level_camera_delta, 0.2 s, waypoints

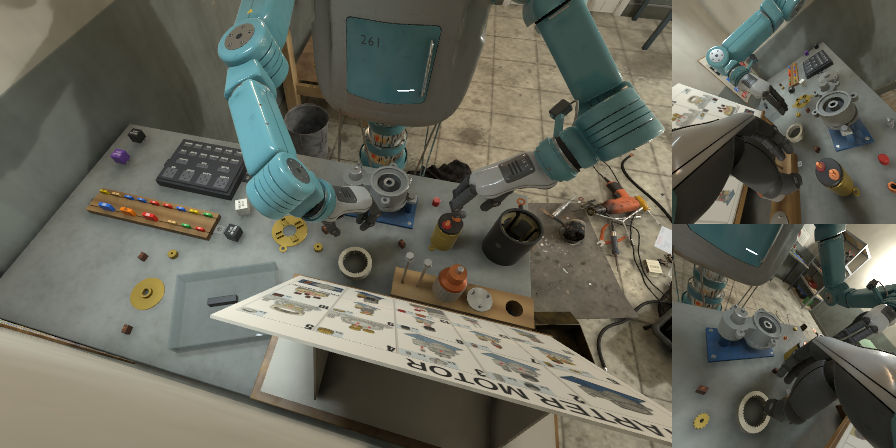R 5 536 322, 0 100 0, 92 0 40, 35, tips 15 22 124, 21 72 125, 4 72 125. L 226 490 329, -5 100 6, 99 4 16, 29, tips 15 -25 124, 24 -69 125, 6 -69 125. Base. Camera 668, -3 85 52, 100 4 0

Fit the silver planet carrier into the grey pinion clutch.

R500500500500500500501t500500500i500500500m500500500 L544520456500498499501t500500500i500500500m500500500 B500500500
